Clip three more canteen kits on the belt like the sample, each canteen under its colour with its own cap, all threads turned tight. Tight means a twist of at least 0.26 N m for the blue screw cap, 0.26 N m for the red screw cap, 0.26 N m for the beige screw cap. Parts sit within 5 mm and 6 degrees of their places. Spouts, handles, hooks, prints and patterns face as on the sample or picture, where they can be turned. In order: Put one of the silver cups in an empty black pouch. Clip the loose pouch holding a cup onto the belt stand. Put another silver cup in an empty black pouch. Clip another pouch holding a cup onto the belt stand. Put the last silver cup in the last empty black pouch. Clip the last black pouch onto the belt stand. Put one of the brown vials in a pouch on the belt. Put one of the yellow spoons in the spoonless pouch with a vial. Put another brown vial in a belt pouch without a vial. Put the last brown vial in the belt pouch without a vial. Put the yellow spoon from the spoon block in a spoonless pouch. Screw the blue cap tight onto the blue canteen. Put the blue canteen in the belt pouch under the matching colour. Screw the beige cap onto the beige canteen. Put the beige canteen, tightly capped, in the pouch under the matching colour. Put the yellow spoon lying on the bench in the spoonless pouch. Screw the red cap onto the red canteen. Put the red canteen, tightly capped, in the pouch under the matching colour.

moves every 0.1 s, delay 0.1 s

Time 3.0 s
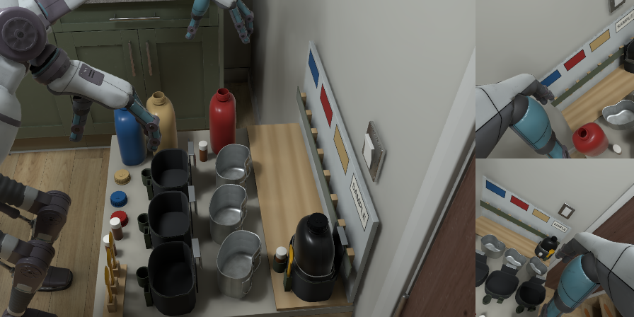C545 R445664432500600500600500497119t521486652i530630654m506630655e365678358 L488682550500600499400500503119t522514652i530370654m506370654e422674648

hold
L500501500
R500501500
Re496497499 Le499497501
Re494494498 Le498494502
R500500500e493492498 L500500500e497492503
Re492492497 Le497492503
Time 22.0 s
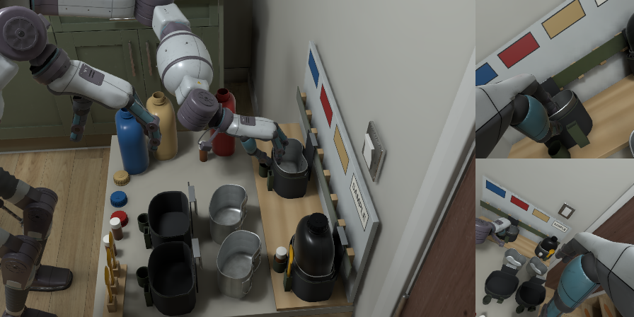C545 R445664432500600500600500497119t521486652i530630654m506630655e349657353 L527750506539592501408539491001t522453653i529432655m506431654e439693609

L500501500
hold
Lt500489496i500509496m500504498
Lt500496499i500503499m500502500
Lt500501500i500499500m500499500
L500500500
Lt500501500
Lt500501500i500499500m500499500
Lt500503500i500497500m500497500
Lt500508500i500492500m500493500
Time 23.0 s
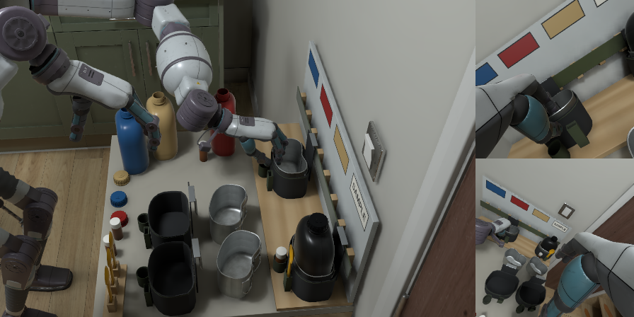C545 R445664432500600500600500497119t521486652i530630654m506630655e349657353 L526750506540592501409539491006t521455653i529429655m505428655e439694609

Lt500510500i500491500m500492500
Lt500506500i500494500
Lt500502500
L500495500
L500486500
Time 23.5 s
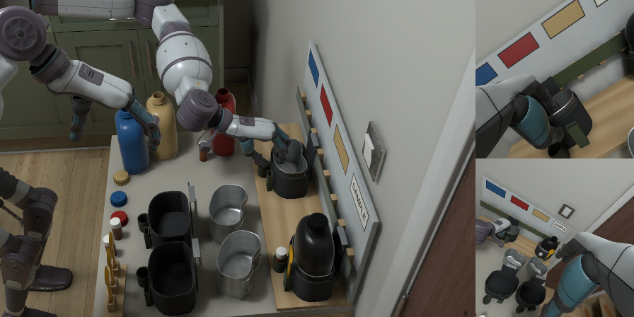C545 R445664432500600500600500497119t521486652i530630654m506630655e349657353 L526750506540592501409540491023t521464653i529420655m505420655e439694609

R502504502500501500500t500503501i500497501m500497500 L499476501e501486505
R506510507500504499500t500506501i500493501m500493500 L497471503e501482507
R512519513500508497500t500509501i500491501m500490500 L494467509500500501500e500480511
R519528519499511496500t500510500i500491500m500489500 L489463516500500502500e497479520
R523535524499513495500t500510500i500491500m500490500 L485459522500500503500e494477527
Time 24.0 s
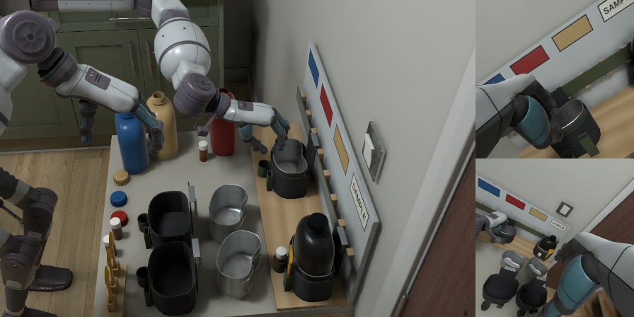C545 R448669435503600500599497490106t522495653i530620655m506621654e352657354 L524737508539592501408539491023t521464653i529420655m505420655e439687612

R525539526499515495500t500511500i500490500m500490500 L482456526500500503500e492475529
R526541527498516495500t500511500i500490500m500490500 L480454528500500503500e490474531
R527542527498516495500t500511500i500490500m500489500 L479455529500500504500e489475530
R527542528497516495500t500511500i500490500m500489500 L477459531500500504500e487477531
R527541528497516494500t500510500i500489500m500489500 L475464535501500504500e484479533
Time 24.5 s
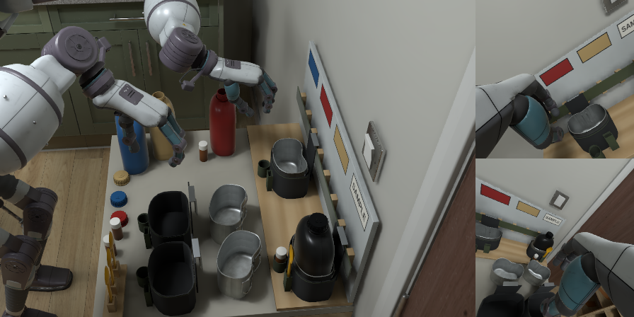C545 R461689448510599497593489465072t521512653i530604655m506604654e370657360 L514715520535594500407535492023t521464653i529420655m505420655e434676627

R527542529497516494500t500510500i500489500m500489500 L472471539501500504500e480483537
R527542529497516495500t500509500i500489500m500489500 L470479543501500505500e476487541
R527542529496516495500t500509500i500489500m500490500 L468489544500500506500e473493543
R528542528496516496500t500509500i500490500m500490500e557507543 L467495546500500506500e470496542
R528542529496516496500t500510500m500495500e554493549 L467499546500499506500e468497542
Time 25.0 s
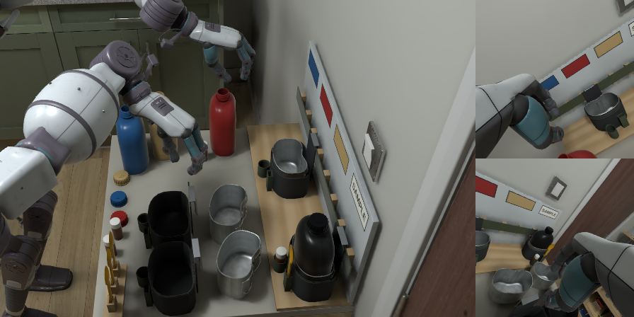C545 R474710462516598488578480441040t521527653i530586655m506587655e397661376 L498704540529596501405529492023t521464653i529420655m505420655e423668645

R528541528495516496500t500508500i500495500m500495500e552479555 L467499547500499505500e464497543
R527541528495516496500t500503500e551475562 L466500547501500505500e462498541
R527540528495517496500t500502499i500496499m500499499e548476568 L466500547501500506500e460500540
R525539526495515497500t501511497i500492497m500496498e542480567 L468500545500500506500e459500536
R521538521496512497500t500501500i500499500m500499500e533489559 L471501541500500505500e459498533
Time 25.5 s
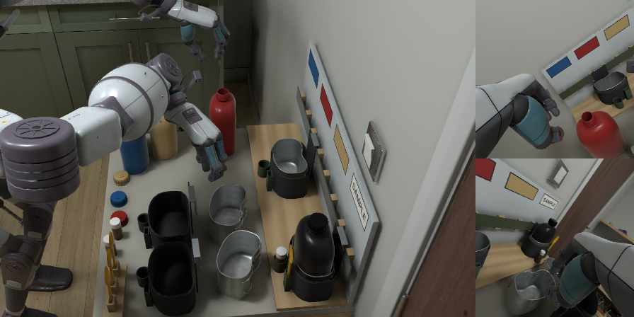C545 R488731476518596477557471423023t522536653i530578654m506581654e422653404 L480703562521598501403521492023t521464653i529420655m505420655e405667666

R514533513497508498500t500506499i500497499m500498500e522502540 L476500534500500504500
R507526506499504499500t501511497i500493498m500496499e512511520 L482500524501500503500
R502518501t499497501i500503501m500501501e505510507 L489500513
Rm500502501 L496499505
R500502500i500507502 L499500501500500501500
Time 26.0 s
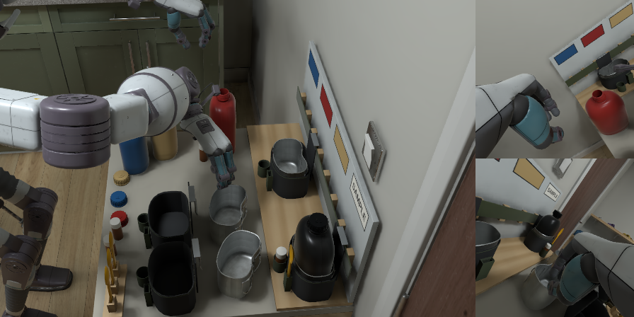C545 R493744481517594472549467419014t522542652i530575654m506578654e432654422 L470703575517599501402517492023t521464653i529420655m505420655e389667677

R499501501500500500500 L500501500
hold
R500501500
R501507500500501500500
R501514501t500502500i500498500m500498500
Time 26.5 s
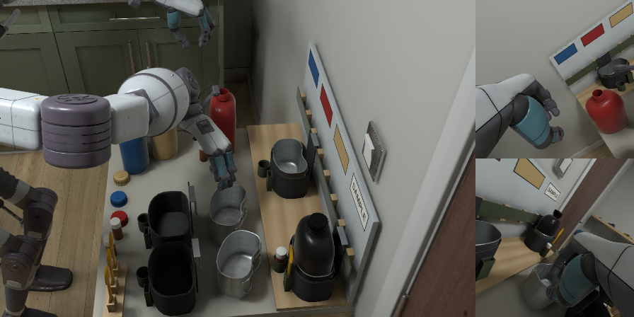C545 R493744481517594472549467419022t521537653i530579655m506579654e432654423 L470703575516599501402516492023t521464653i529420655m505420655e388667678

R501518502499501500500t500505500i500494500m500495500
R501516501t500505500
R501510500500500499500t500505500i500494500m500495500
R500504500t500504500i500494500m500495500
Rt500504500i500494500m500495500
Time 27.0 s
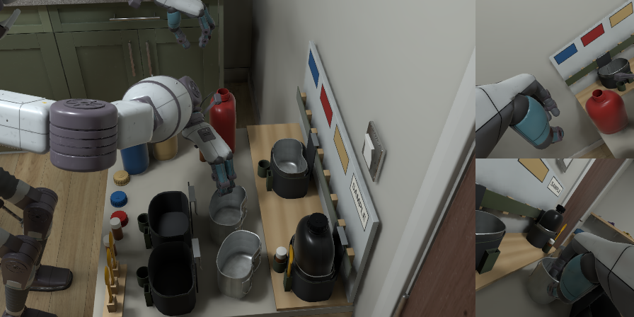C545 R493751482517594471547466419010t521543653i530572655m506573654e434658425 L470704575516599501402516492023t521464653i529420655m505420655e389667677

Rt500505500i500493500m500495500
Rt500501500m500495500
Rt501504498i500496498m500499499
Rt502513496i500492496m500497498
Rt502521493i500488495m500496497
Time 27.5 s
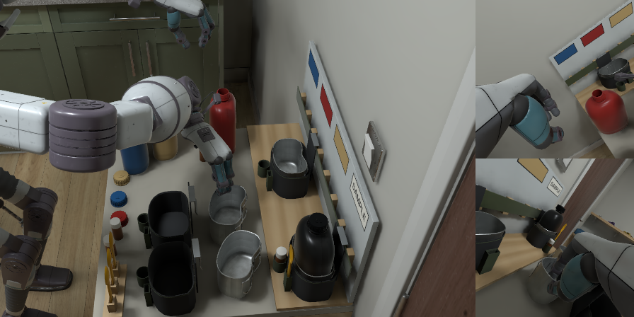C545 R493751482518594471548466419003t521544653i530566655m506569655e434658425 L470703575516599501402516492023t521464653i529420655m505420655e389667677

Rt502522492i499487494m500494497
Ri499486494m501493497
hold
hold
R500491500
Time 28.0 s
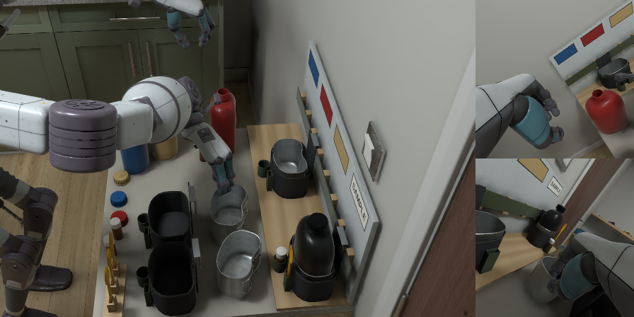C545 R493751482517594471548466419001t521547653i530566654m506569654e434658425 L470703575516599501402516492023t521464653i529420655m505420655e389667678

R500481500
R500469500e496476499
R499462500e494462503
R500452501e492457502
R500446501e489452503
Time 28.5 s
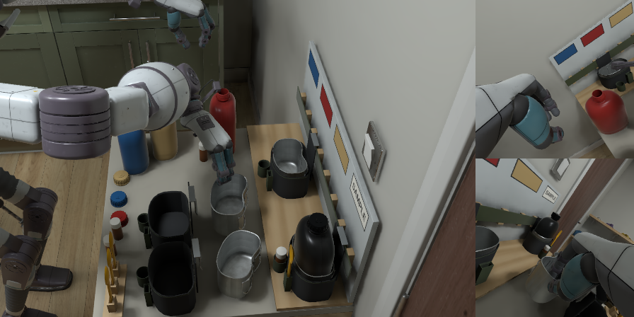C545 R493739482518594471548466419001t521547653i530566654m507569655e432650424 L470703575516599501402516492023t521464653i529420655m505420655e388667677

R498444500e486450503
R497442499e484453501
R488445498500498501500
R478450496500495501500
R464460493499492500500
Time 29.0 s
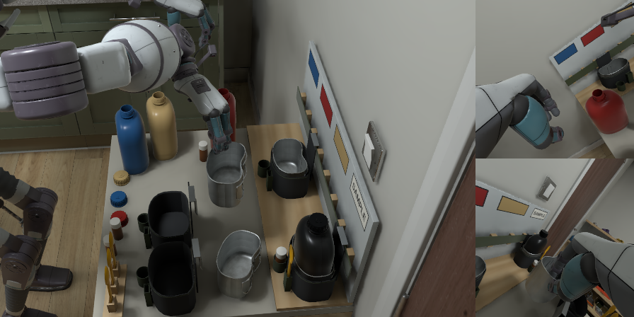C545 R490711481518594472549467420001t521547653i530566654m507569655e425628423 L470704575516599501402516492023t521464653i529420655m505420655e388667677

R453472491499490500500
R446485490500489500500
R444494490500489500500e472490468
R444504489500488501500m500492496e473494470
R447512490499489501500
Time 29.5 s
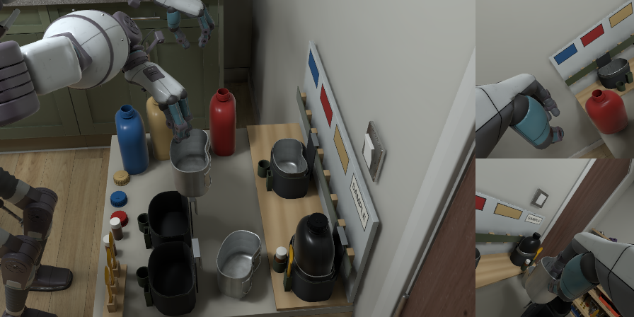C545 R466701476524594475563466430001t521547653i530566654m507569655e411618407 L470703575516599501402516492023t521464653i529420655m505420655e388667678

R461528492500492501500
R476543496500495501500
R491551498
R498547500e520524509
R501536500e516518509
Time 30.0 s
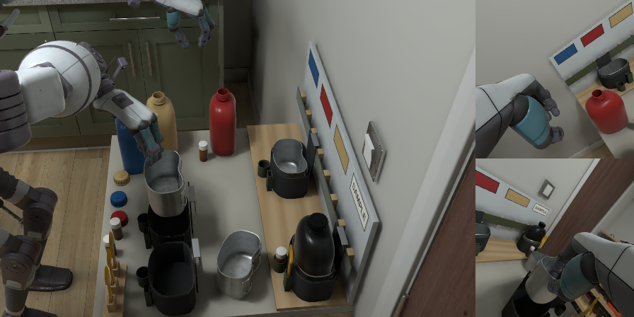C545 R452718473526594478570466437001t521547653i530566654m506569654e409625400 L470703575516599501402516492023t521464653i529420655m505420655e388667678

R500525500
R499512500
hold
hold
hold
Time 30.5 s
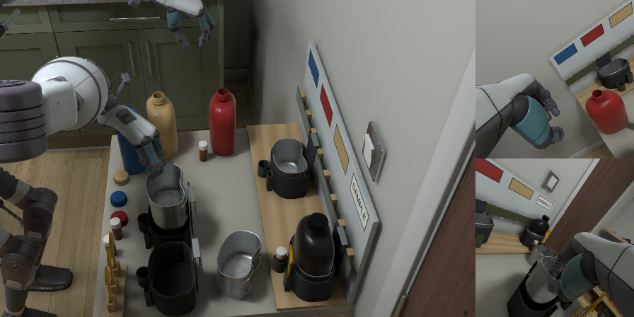C545 R452727473525594478570466437001t521547653i530566654m506569654e414631402 L470703575516599501402516492023t521464653i529420655m505420655e389667677

R502503502499502500500
R502508503499504501500
R502512503499504501500
R502514501499503500500
R501517500
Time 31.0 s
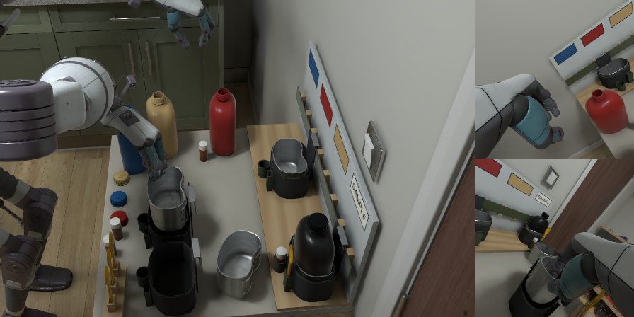C545 R453731474523594476568466434001t521547653i530566654m506569654e417633405 L470704575516599501402516492023t521464653i529420655m505420655e389667677

R500520500
R499525500
R499528500
R499529499
R500525500
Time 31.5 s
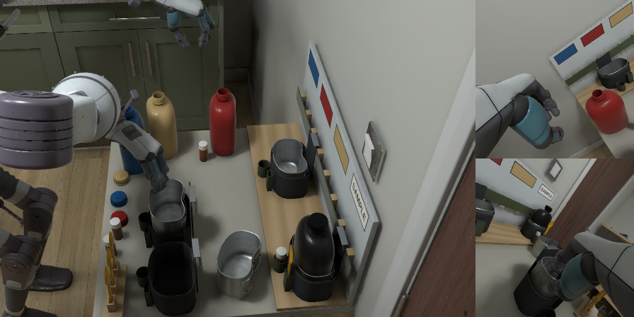C545 R453742474524594475567466434001t521547653i530566654m506569654e422640408 L470703575516599501402516492023t521464653i529420655m505420655e389667677

R499519500
R498514500e505508505
R498507500e503502504
hold
hold
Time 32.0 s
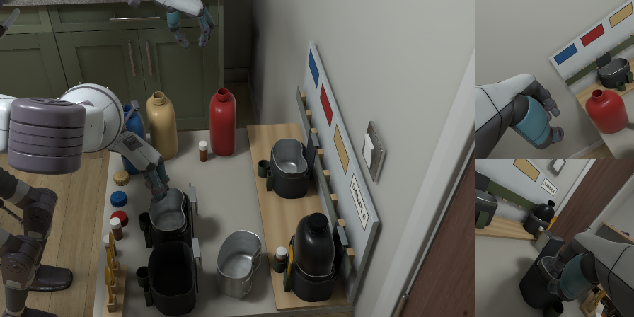C545 R452750474524594475567466434000t522547653i530567655m506569654e425646411 L470703575516599501402516492023t521464653i529420655m505420655e389667677

hold
Rt501510497i499493498m500495498
R500500500t500499500i500499500m500499500
Ri500500499m500501500
Rt500499500i500500499
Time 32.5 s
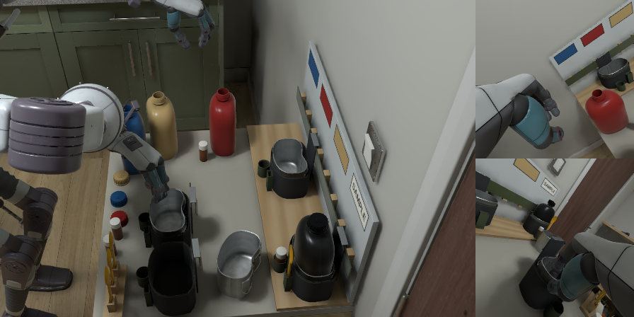C545 R452749474524594475567466434003t521546653i530568655m506570655e425646411 L470704575516599501402516492023t521464653i529420655m505420655e388667677

Ri500501500 L500500500
Rt500499500m500501499
Rt500495500i500504500m500505499
Rt500489500i500511499m500509499
Rt500488500
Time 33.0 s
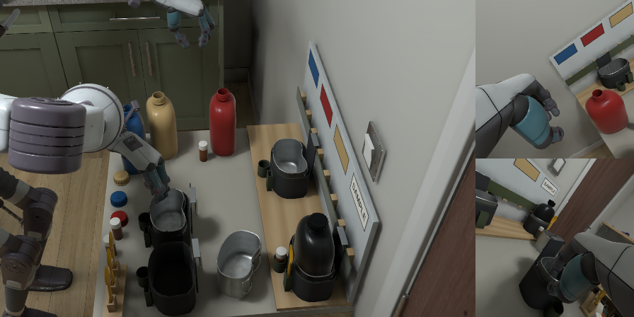C545 R452750474524594475567466434010t521543653i530572655m506575654e425646411 L470703575516599501402516492023t521464653i529420655m505420655e388667678

Rt500495501i500505500m500503501
Rt500501501
R500500499500499500500t500499500i500502500m500502500
R499500498500496500500i500503500
R498500497500492500500t500498500
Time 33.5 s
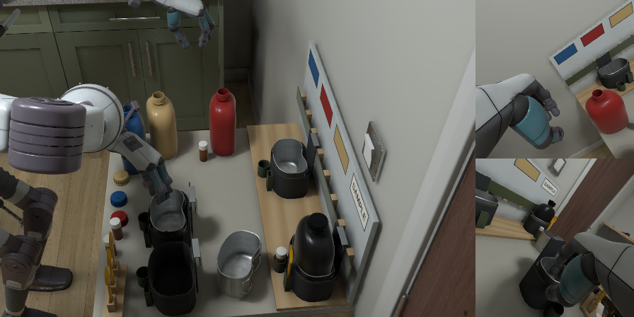C545 R452750474524594476568466435025t521535653i530580654m506581654e425646411 L470704575516599501402516492023t521464653i529420655m505420655e388667678

R497500496501489500500
R497500496501488499500
R496500495501488499500
R497500495500487499500
R497500495500487500500
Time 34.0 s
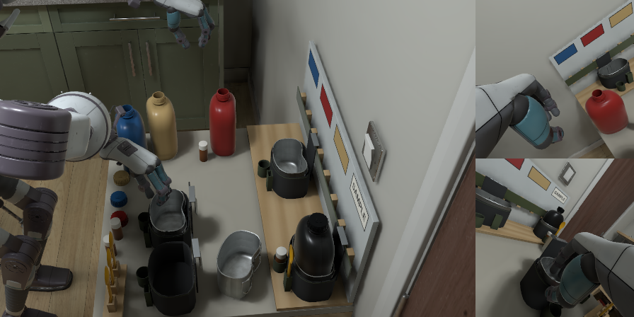C545 R451750472529594481578466448028t521534653i530582655m506582654e420643405 L470703575516599501402516492023t521464653i529420655m505420655e388667678

R497501495501488501500
R497502495502490502500e480500476
R498504496502493504500e481506475
R500506498503496506500e483510477
R501507499504498506500e486509482
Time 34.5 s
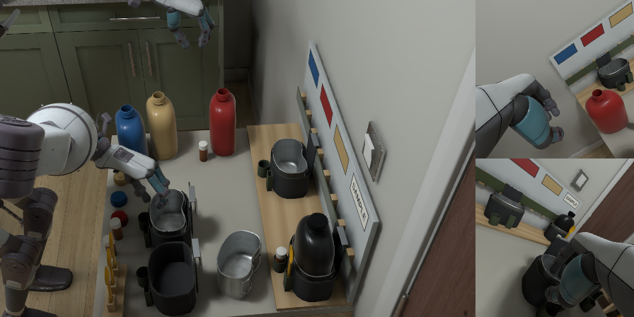C545 R450751470528595487587469462028t521534653i530582655m506582654e412641394 L470703575516599501402516492023t521464653i529420655m505420655e388667678

R501508500504500507500e488511483
R501507500503500507500t500504500i500497500m500497500e490513487
R501506500503500506500t500506500i500495500m500496500e490514487
R500504500503500504500t500506500m500496500e492508490
R500503500t500505500i500495500m500496500e496506495
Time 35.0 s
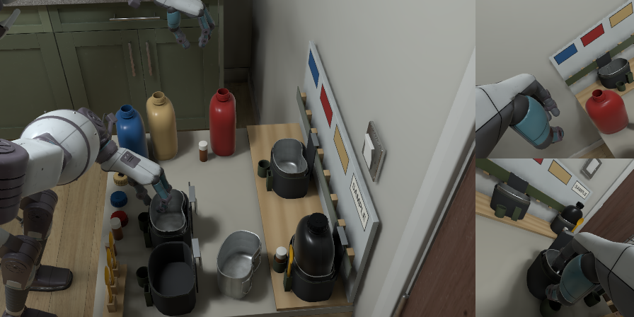C545 R450754470517598493590481462020t521538653i530578655m506579654e407647387 L470704575516599501402516492023t521464653i529420655m505420655e388667678

Rt500505500i500495500m500496500
Rt500505500i500495500m499496500
Rt500505500i500495500m499495500
Rt500499500i500495500m500495500
Rt500498500i500495500m500495500
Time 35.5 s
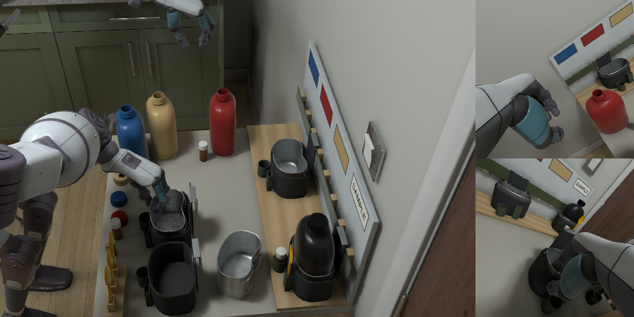C545 R450755470516598494591483461007t522545654i530571655m505572654e406648385 L470704575516599501402516492023t521464653i529420655m505420655e388667678

Ri500494500m501500500
Rt500505499i500498499m500500499
Rt501511498i499496498m500498499
Rt501516495i499493496m500496498
Rt502518494i499489495m500495498
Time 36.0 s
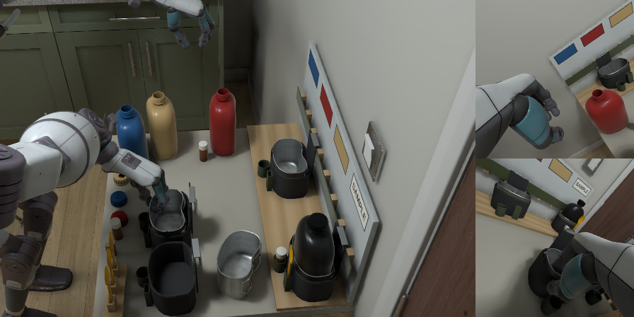C545 R450755470516598494591483461004t522545653i530568655m506570654e406648385 L470704575516599501402516492023t521464653i529420655m505420655e388667678

Rm500495498
R500499500i500488496m500494498
R499497500498500497500e502504501
R499495500497500494500t501517494e503509501
R498494500496500492500t501517494m501494497e504514501
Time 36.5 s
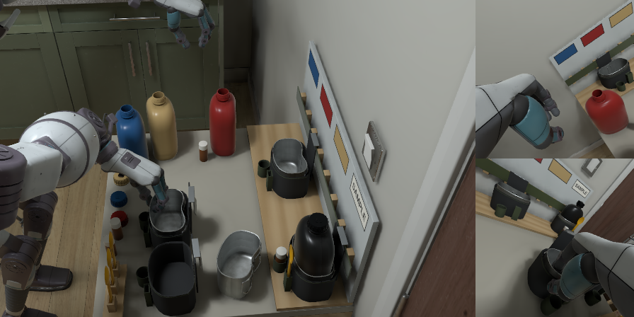C545 R450754470518598492590480462002t522546653i530567655m505570654e406649385 L470704575516599501402516492023t521464653i529420655m505420655e388667678

R499492501496500492500e504513500
R498492501496500492500
R501490501496500491500i499488495m500493497
R508485501497500493500
R518477502498500495500
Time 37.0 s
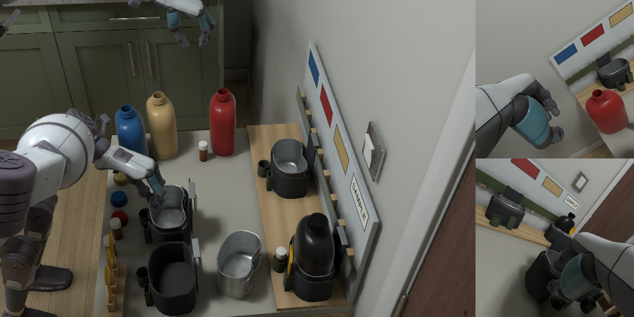C545 R451750470532594487586465463002t522546653i530568655m506570655e408654386 L470704575516599501402516492023t521464653i529420655m505420655e388667677

R529467503
R535463503499500499500
R542462503e496473504
R545466504e499477506
R549472504m501493496e503481510
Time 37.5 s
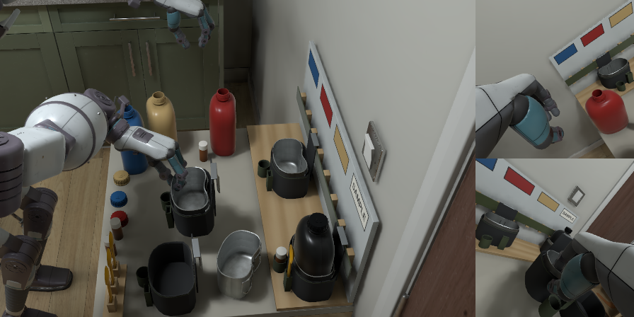C545 R467734472534593485585463464002t522546653i529568655m505570655e407644387 L470703575516599501402516492023t521464653i529420655m505420655e388667677

R552481504t501516494e507489511
R556489504e512493515
R557496504
R557501504
R556505504
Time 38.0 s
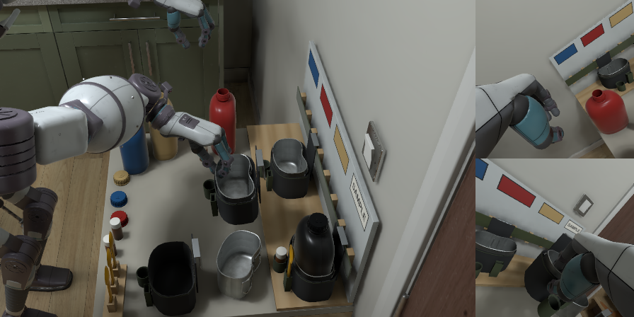C545 R494727475534593485586463464002t521546653i529568654m506570654e411638394 L470703575516599501402516492023t521464653i529420655m505420655e388667677

R556509504e521510522
R554513504e521510523
R550515504e520513522
R544515503e519514522
R533514502
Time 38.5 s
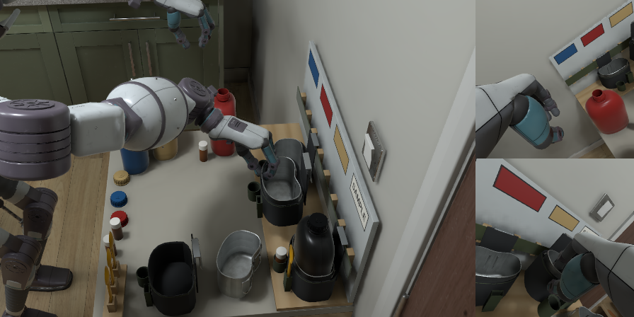C545 R520732478533593485586464463003t521546653i529568654m506570654e421643405 L470704575516599501402516492023t521464653i529420655m505420655e389667677

R522511501
R510507501i500489496m500493497
hold
Rt500517495
hold
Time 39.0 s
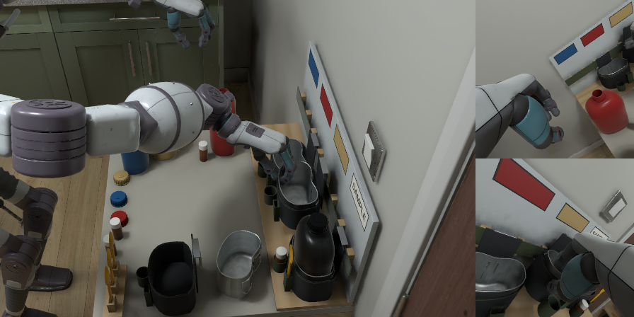C545 R529736479534593486585463464003t521546653i530568655m506570654e425647411 L470704575516599501402516492023t521464653i529420655m505420655e388667677

hold
R503501500499500502500
R507501500498499504500
R509502501496498505500
R509503501496498505500
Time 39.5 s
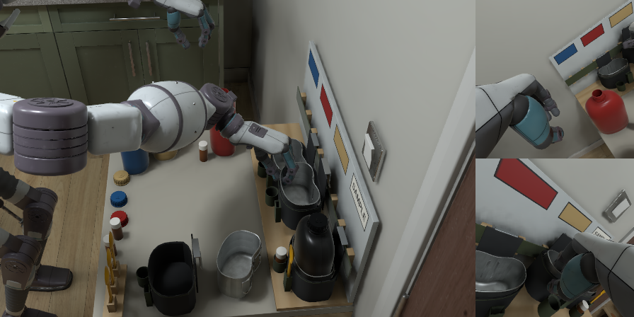C545 R530737478531594484587465465003t521546653i530568655m506570654e426647412 L470704575516599501402516492023t521464653i529420655m505420655e388667678

R506507501497499504500
R503511499
R500516499
R500519499
R500523500
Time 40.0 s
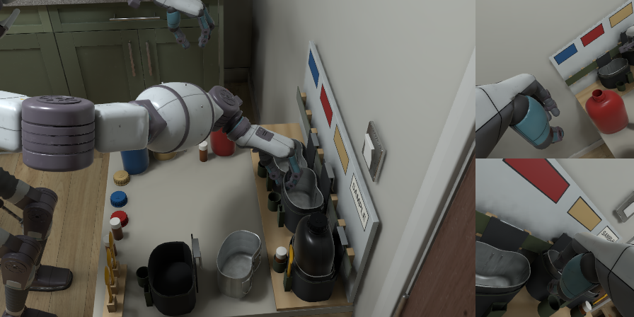C545 R532742478527595482589468467002t521546653i530568655m506570654e428648415 L470703575516599501402516492023t521464653i529420655m505420655e388667678

R499524500
R497520500
R496514500
R497507500
hold
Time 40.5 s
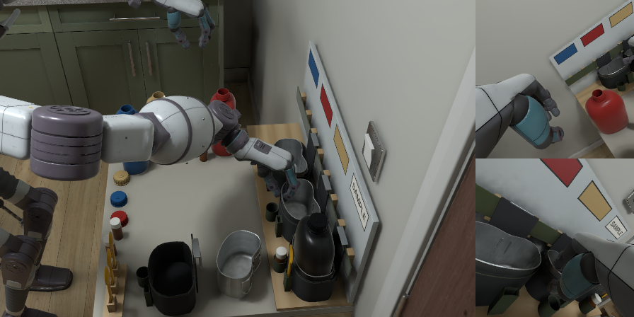C545 R531752478527594482589468467003t521546653i530568655m506570654e429654416 L470704575516599501402516492023t521464653i529420655m505420655e388667678

hold
Rm501492496
hold
Rt500508497i500495498m500496498
R500500500t500501500i499500500m499500500e500497501
Rt500499500i500501500m499500500e500497501
Rm500501500
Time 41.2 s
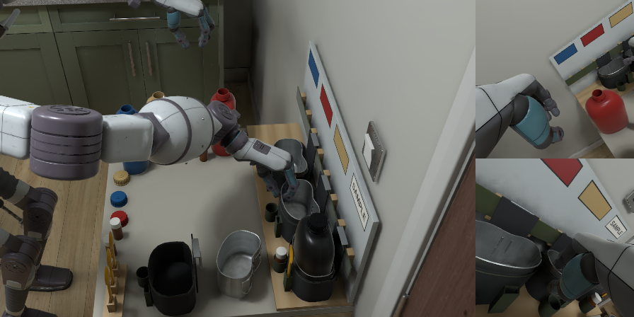C545 R531752478527594482589468467005t521545654i529569655m505571654e429654416 L470704575516599501402516492023t521464653i529420655m505420655e388667678

Rt500499500i501500500
Ri500501500m500501500
Rt500495500i500505500m500505500
Rt500491500i500511499m500509500
Ri500509500
Rt501496500i500505500m500503500
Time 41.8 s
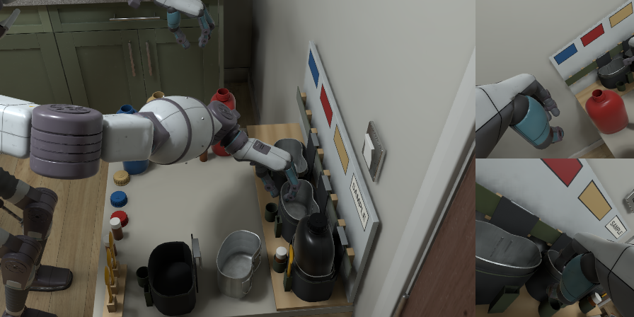C545 R531752478527594481589468467020t521538654i530577654m505579654e429654416 L470704575516599501402516492023t521464653i529420655m505420655e388667678

R500498500
R500490500
R499481499t500501500
R496475496500502500500
R492475492500506500500
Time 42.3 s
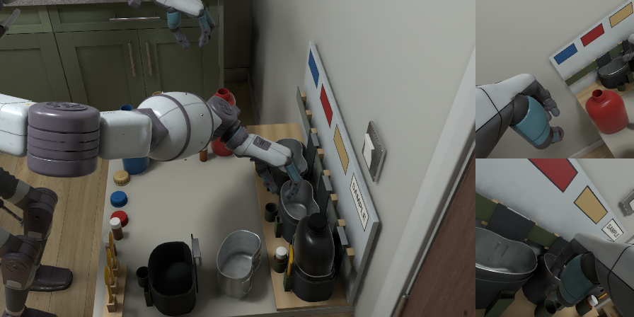C545 R531747478527594481589468467023t521536654i530580655m505580654e429652416 L470704575516599501402516492023t521464653i529420655m505420655e388667678

R487481486501511500500
R483490480501516499500
R479497476501518499500
R478497474501519499500e496496495
R477496474501520499500
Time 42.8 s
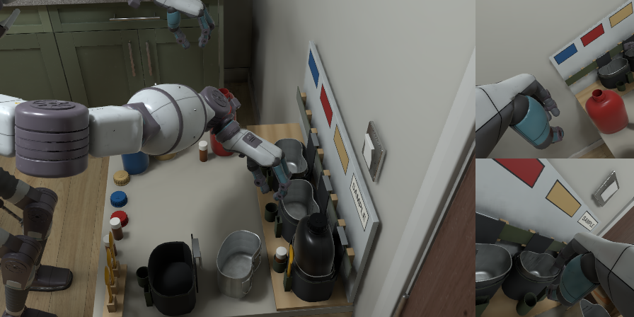C545 R523740469524594478579467447023t521537653i530580655m505580654e426648412 L470704575516599501402516492023t521464653i529420655m505420655e388667678

R477495474500520499500
R477496474500520499500
R478496474500520499500
R478497474500520499500
R478497474500520499500
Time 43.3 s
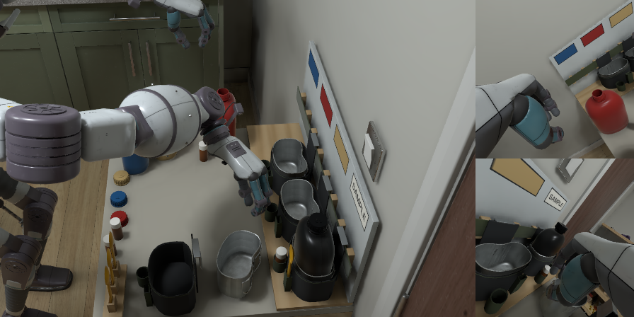C545 R512738455518594472556467424023t521537653i530580655m505580654e424648408 L470703575516599501402516492023t521464653i529420655m505420655e388667678

R479501476500519499500
R482506479500516499500
R489513486499510499500
R495517493499505500500
R499513498
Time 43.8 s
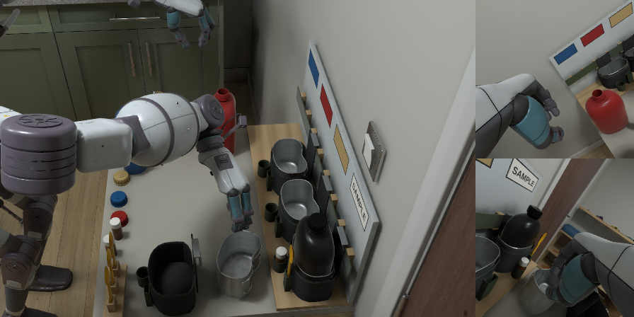C545 R503741445513594469534466412023t521537653i530580655m505580654e422650405 L470703575516599501402516492023t521464653i529420655m505420655e388667678

hold
hold
hold
hold
R499509500
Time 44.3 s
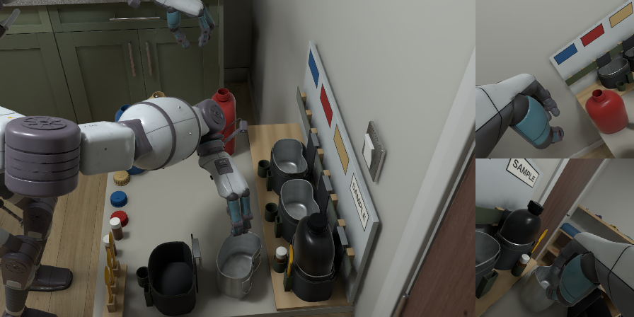C545 R503743445512594468534466412023t521537653i530580655m505580654e423652405 L470703575516599501402516492023t521464653i529420655m505420655e388667678

R497517501500499500500t500503500i500498500m500498500
R497522501t500506500i500495500m500495500
R499518501i500495500m500495500
R500511500t500505500i500494500m500495500
Rt500505500i500494500m500495500
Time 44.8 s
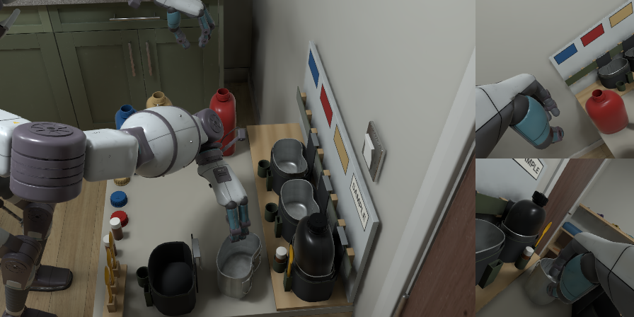C545 R502750445513594468534466412013t522542654i530575655m505575655e424656406 L470704575516599501402516492023t521464653i529420655m505420655e388667678

Rt500505500i500494500m500495500
R500500500t500505500i500494500m500495500
Rt500500499i500494500m500500499
Rt500508497i500495498m501497498
Rt501515495i500492496m501496498
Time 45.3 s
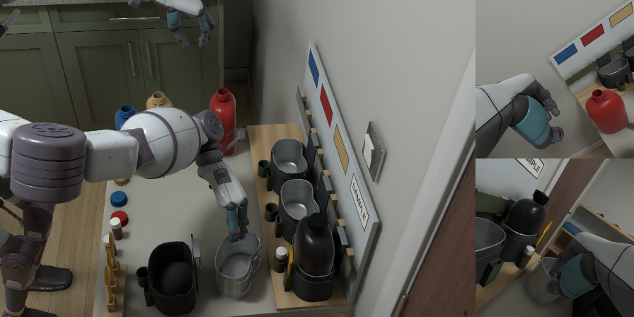C545 R502751445513594468534466412004t522545654i530568656m505571655e424657406 L470703575516599501402516492023t521464653i529420655m505420655e388667678

Rt501517495m500495498
Ri499492496m500495498
Rt501514495
hold
Ri500490497
